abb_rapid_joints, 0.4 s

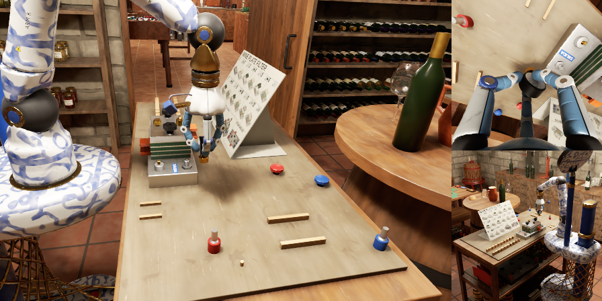R joints 23 12 7 110 -1 58 -103, 440 -115 155, 0 0 -100, 4 100 0, 18, tips 0 -16 146, 17 9 146, -14 8 146. Torso joints 483. Base. Camera 324 -760 479, 22 86 -45, 97 -23 4
MoveAbsJ [23.1,11.6,7.0,110.2,-1.5,58.2,-103.2], vmax, fine, tool0;
g_MoveTo 17.7;
Set_thumb [0.0,-15.8,145.6];
Set_index [16.6,8.6,146.3];
Set_middle [-14.0,7.9,146.4];
Set_torso [482.9];
Set_base [0.0,0.0,0.0];

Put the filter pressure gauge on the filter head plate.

MoveAbsJ [13.6,3.6,13.2,113.2,-0.4,63.6,-87.6], vmax, fine, tool0;
g_MoveTo 2.9;
Set_thumb [0.0,-4.9,140.6];
Set_index [-1.4,0.6,137.3];
Set_middle [3.0,-0.1,137.4];
Set_base [0.0,-0.1,0.0];
